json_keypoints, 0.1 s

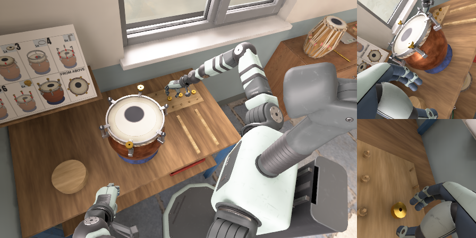R 502 -437 55, 0 1 -100, 99 12 0, 38, tips 13 14 104, 20 65 105, 5 65 105, -8 34 55. L 397 241 323, -3 -1 -100, -51 86 0, 43, tips 13 -12 105, 20 -67 105, 5 -67 105, -8 -33 55. Base. Camera 246 316 1012, 13 -54 -83, -90 -42 13
{"right": {"points": [502.2, -438.0, 175.0, 473.7, -440.1, 54.9, 531.0, -433.0, 55.0], "thumb": [12.9, 14.3, 104.4], "index": [20.2, 64.6, 105.3], "middle": [5.4, 64.8, 104.8], "ring": [-8.1, 33.6, 55.2]}, "left": {"points": [400.0, 242.3, 442.5, 380.8, 268.1, 322.6, 412.8, 213.6, 322.4], "thumb": [12.9, -11.6, 104.7], "index": [19.8, -67.4, 105.1], "middle": [5.0, -67.4, 105.1], "ring": [-8.3, -33.5, 55.1]}, "base": [0.0, 0.0, 0.000]}

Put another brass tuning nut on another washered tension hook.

{"right": {"points": [505.8, -433.3, 170.1, 477.2, -435.1, 50.0, 534.7, -429.5, 50.1], "thumb": [12.7, 13.9, 104.4], "index": [20.1, 64.8, 105.3], "middle": [5.3, 64.0, 104.7], "ring": [-8.2, 33.7, 54.7]}, "left": {"points": [400.2, 242.3, 442.4, 380.9, 268.1, 322.6, 412.9, 213.6, 322.4], "thumb": [12.8, -11.8, 104.6], "index": [19.8, -67.6, 105.1], "middle": [4.9, -68.0, 105.2], "ring": [-8.3, -33.5, 55.2]}, "base": [0.1, 0.1, 0.000]}
